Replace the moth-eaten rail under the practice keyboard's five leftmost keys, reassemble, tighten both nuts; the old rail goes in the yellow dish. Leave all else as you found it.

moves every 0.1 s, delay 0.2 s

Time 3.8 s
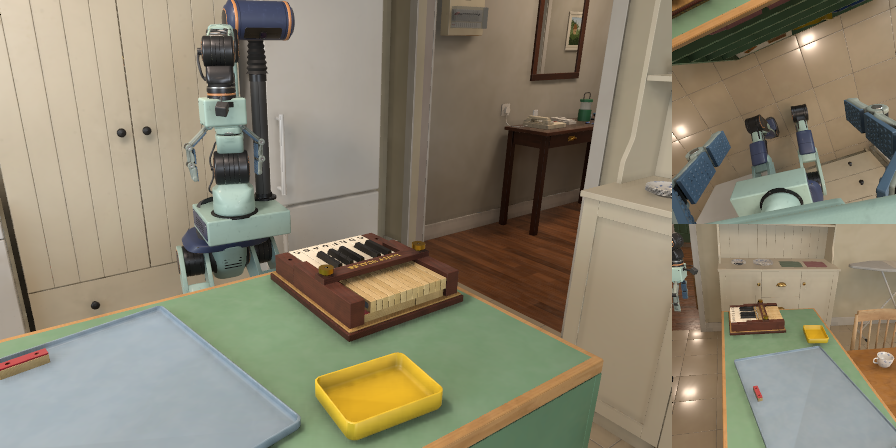C519 R435573551500600499410499455138e420500638

hold
R500497500
R500491500e500491500
R500483500e500482500
R500477500e500478500
R500475500e500479500
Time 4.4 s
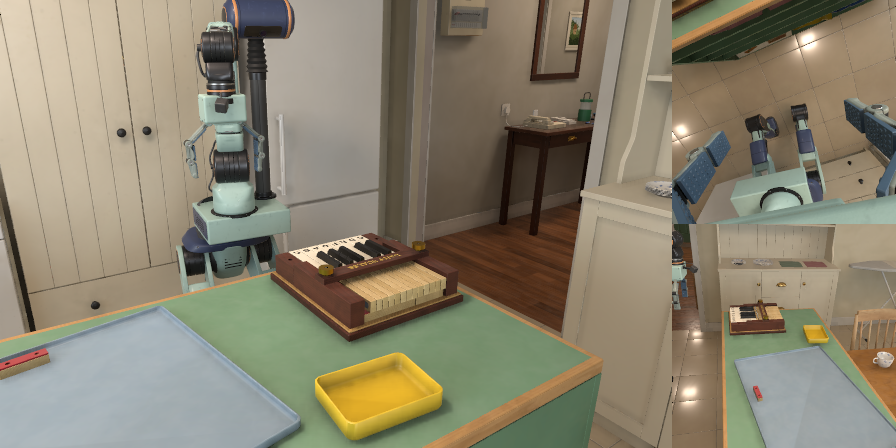C519 R435570551500600499410499455138e420499638

R500475500e500479500
R500479500e500479500
R500481500e500479500
R500482500e500479500
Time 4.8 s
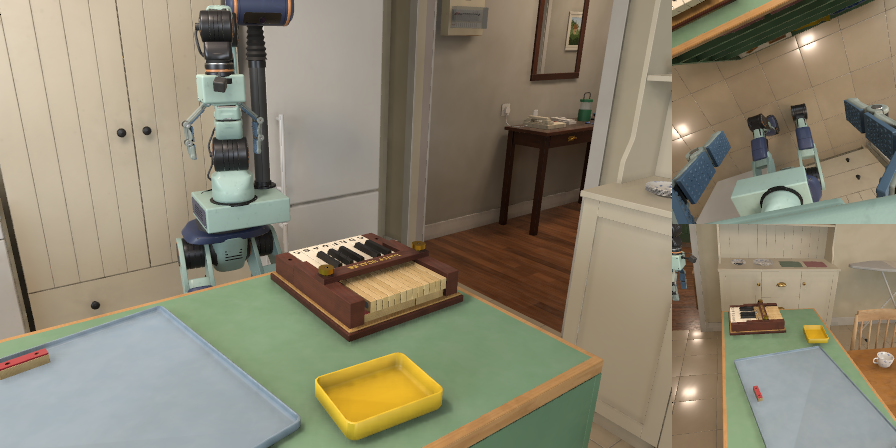C519 R435559551500600499410499455138e420490638

R500487500e500481500
hold
hold
hold
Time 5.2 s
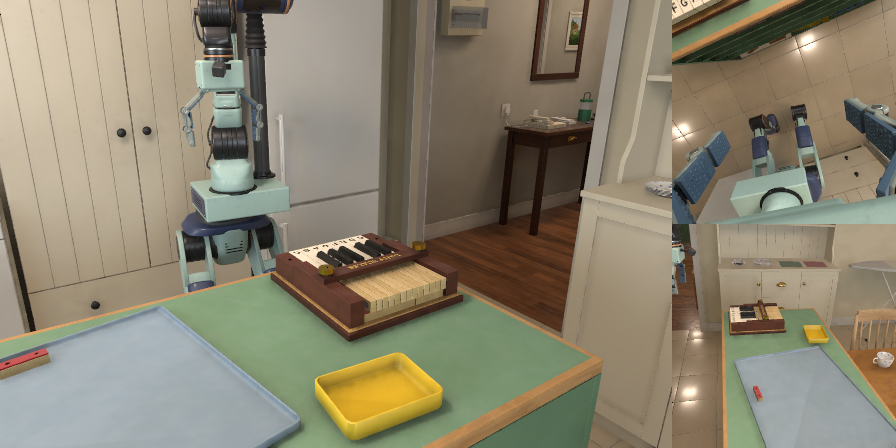C519 R435553551500600499410499455138e420480638

hold
hold
B501499500
B505496501
B513491503
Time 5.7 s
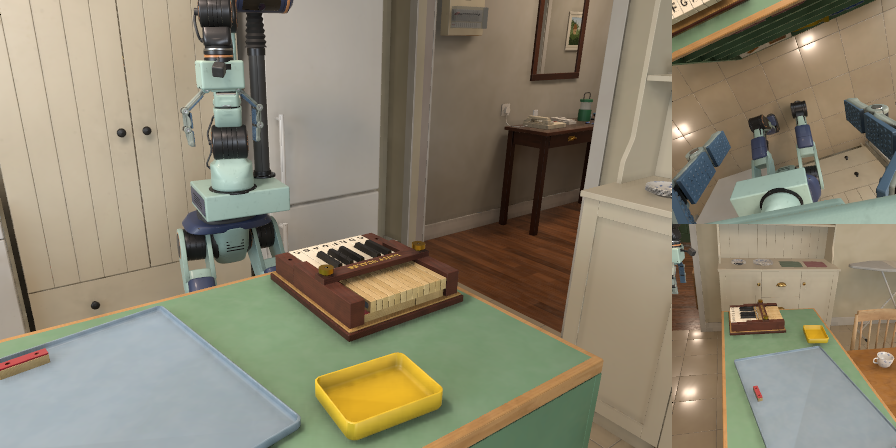C519 R435553551500600499410499455138e420481638

B522486505
B530480507
B537475508
B543472510
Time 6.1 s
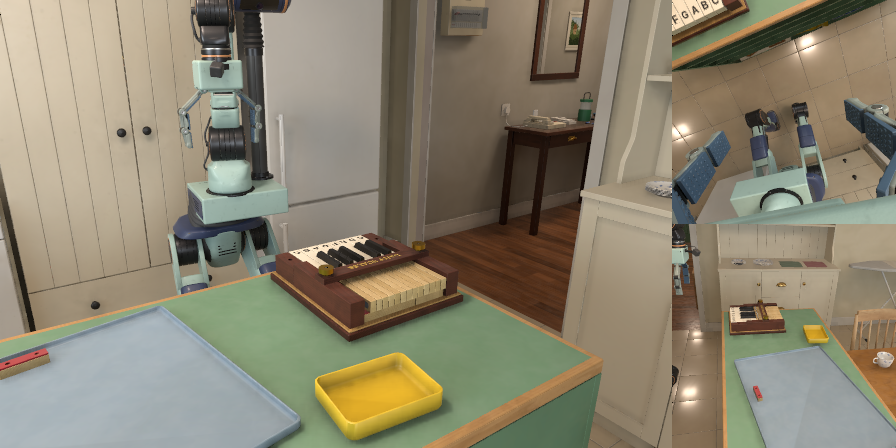C519 R435553543500600499411499455138e420481632

B547469511
B551467511
B553465512
B554464512
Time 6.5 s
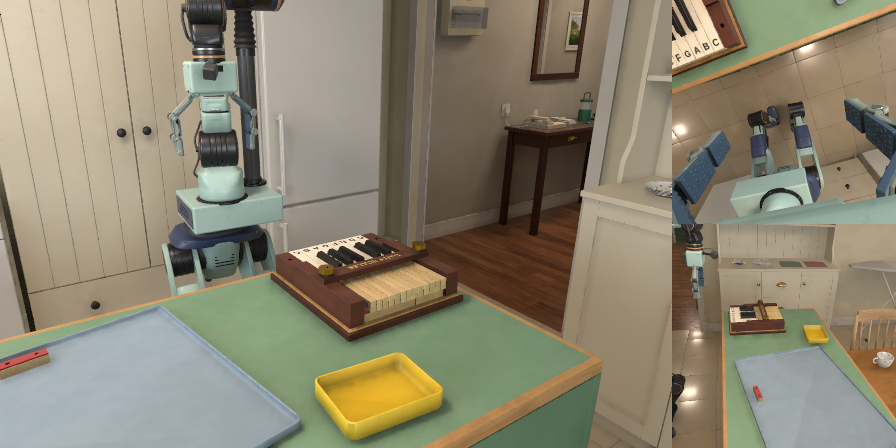C519 R436553518500600499413499451138e417481604

B553464512
B551466512
B548469511
B543472510
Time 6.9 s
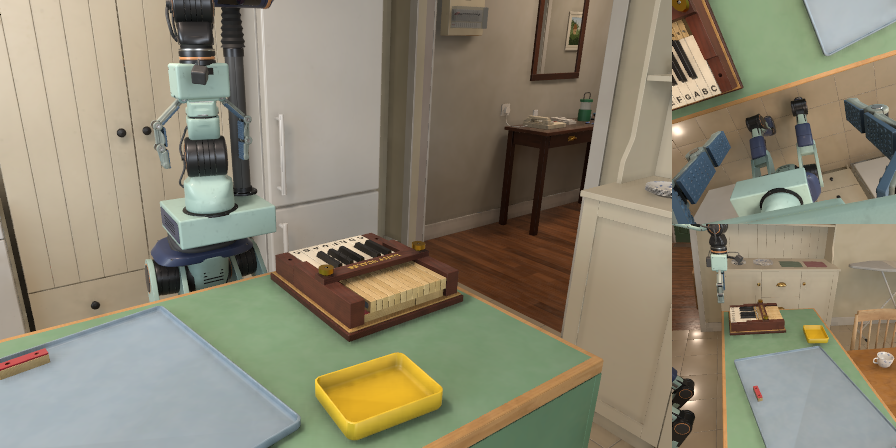C519 R438553491500600499414499448138e416481577

B538475508
B531479507
B524484506
B516489504
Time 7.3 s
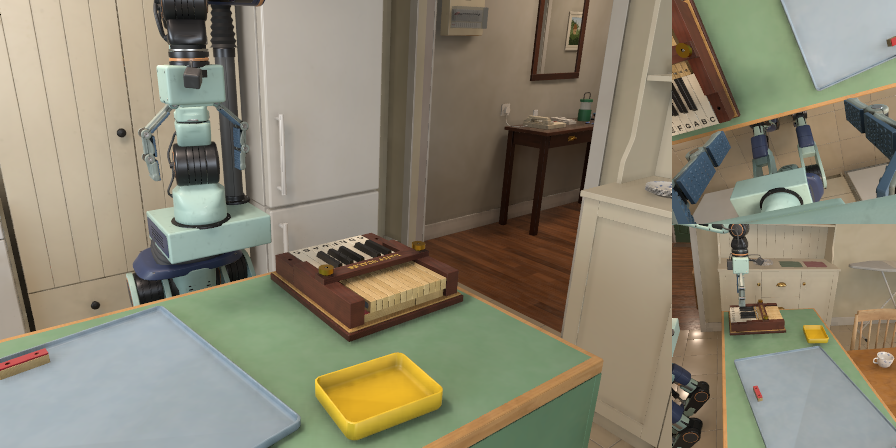C519 R440553473500600499416499446138e416481560

B508495502
hold
hold
hold
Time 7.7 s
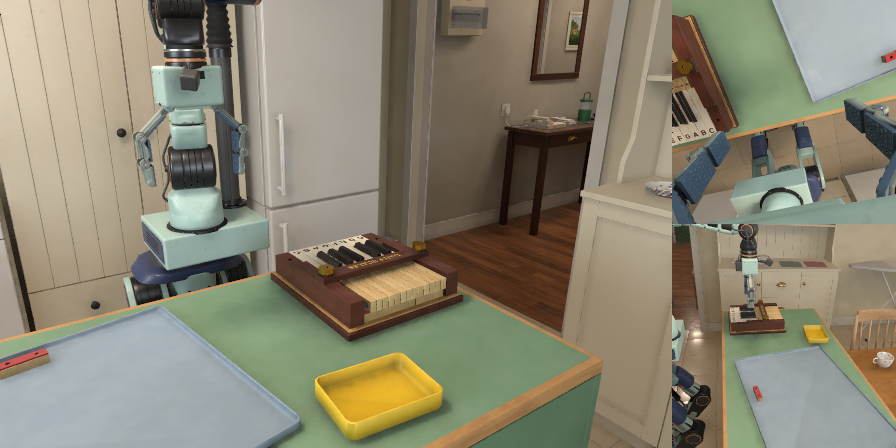C519 R441553466500600499416499445138e416481551

hold
hold
R514500501500517500500
R528500503500536500500
R538500504500546501500
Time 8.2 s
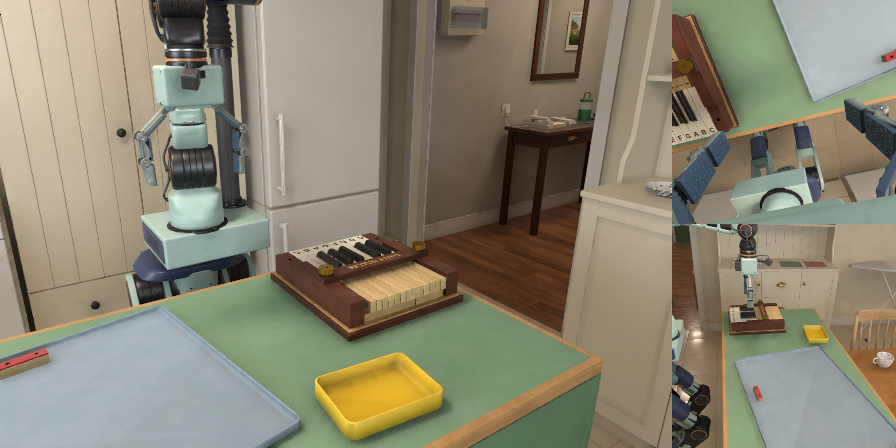C519 R441553466500600499416499445138e416481552

R540500504500550501460
R541500504500553500460
R541500504500552499460
R541500505500552499460
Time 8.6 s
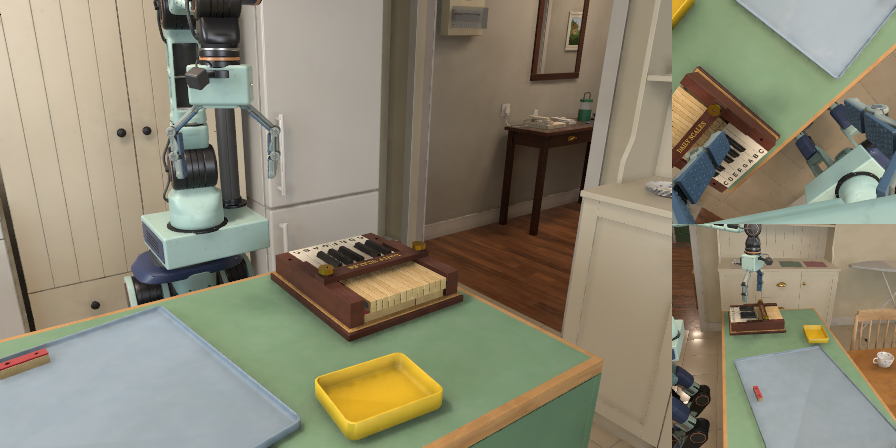C519 R457553468499600499401499515133e420482547

R541501504500552500460
R541503504500553500460
R540507504500553500460
R536515504499553500500
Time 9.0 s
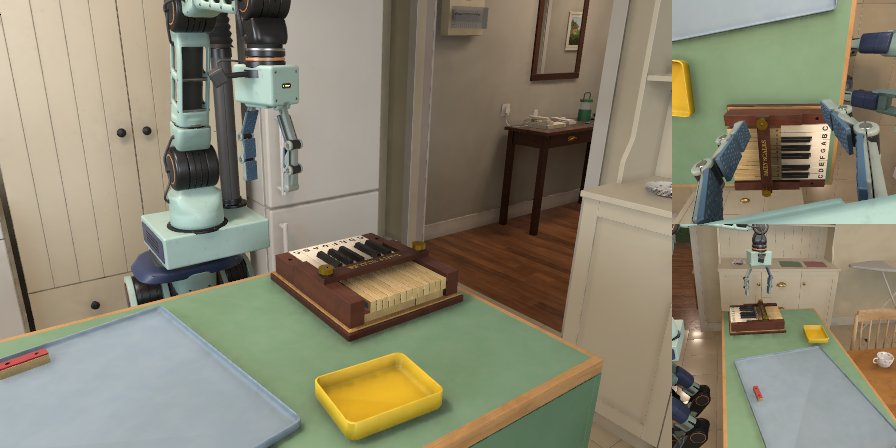C519 R473553470499600500433499574086e425483543

R532524503499553500500
R525531502499553499500
R518534502499550499500
R509526501500537500500
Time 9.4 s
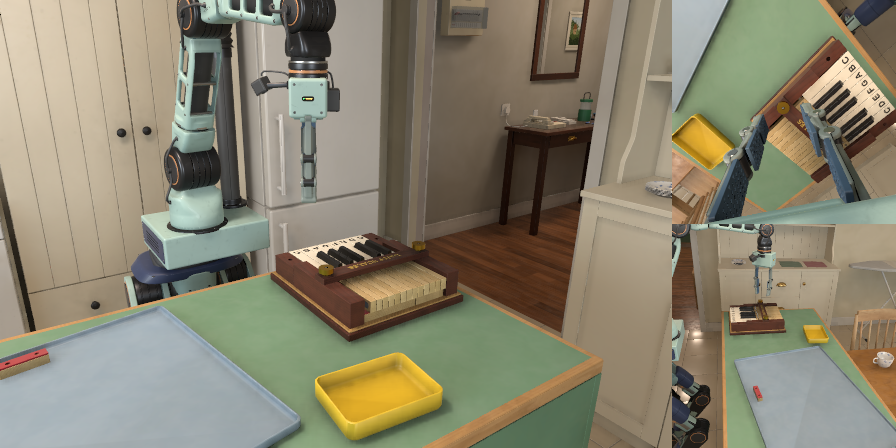C519 R489559471499600500506500600046e434486539

R504516500500522500500
R501511500500515499500
R501511501500514499500
R501512501500514500500e515502511
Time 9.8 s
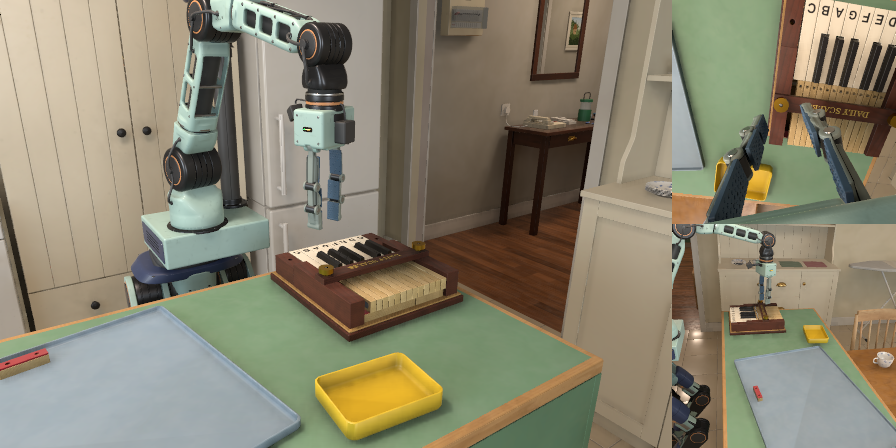C519 R494570472499600500558500581046e438487538

R501512500500513500500e528505519
R503510501500513500500e533507522
R500513499499515501500e535510521
R499519499499518501500e540516522
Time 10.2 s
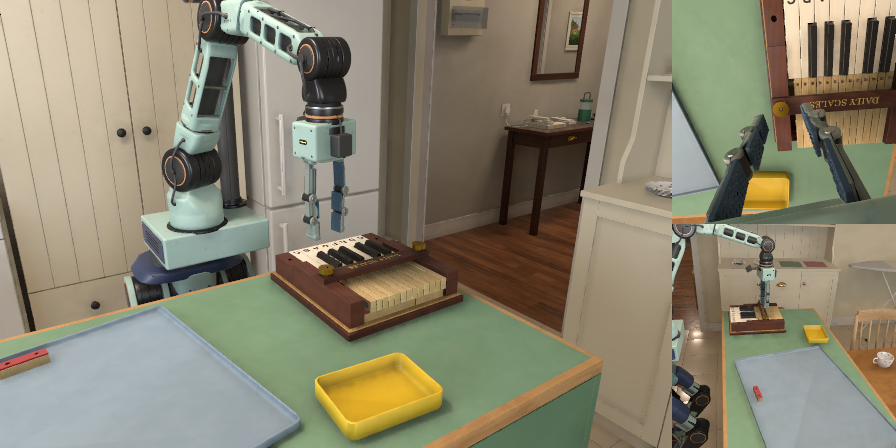C519 R495576472500600501575499566046e448489544

R500516499499515500500e534516518
R500507499e517509509
hold
R499500499
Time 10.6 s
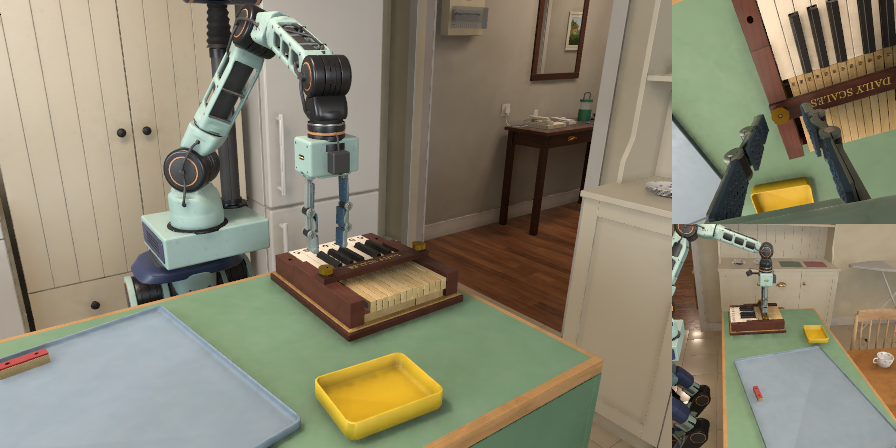C519 R496582472500600500587500549046e459494551

hold
R499505497
R497514492
R497520491
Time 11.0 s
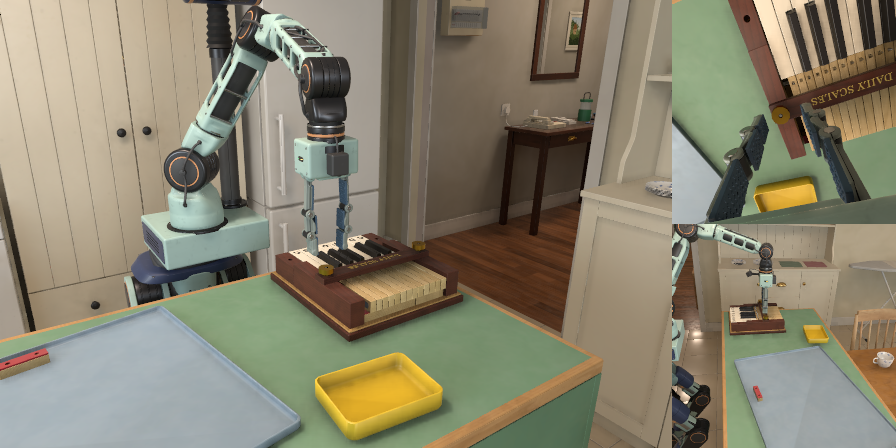C519 R495583472500600500587500548046e460495551

R499522495
R500517499
R500508500
hold
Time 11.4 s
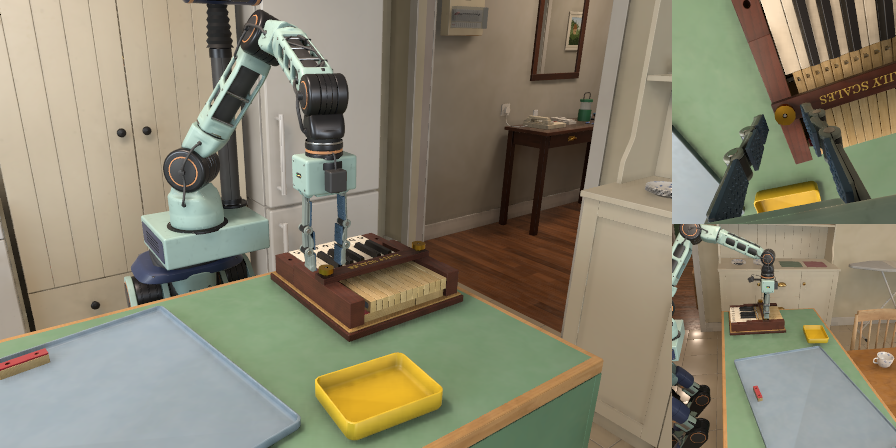C519 R495590469500600500587500549046e463497548

hold
R500500500500501500471
hold
hold
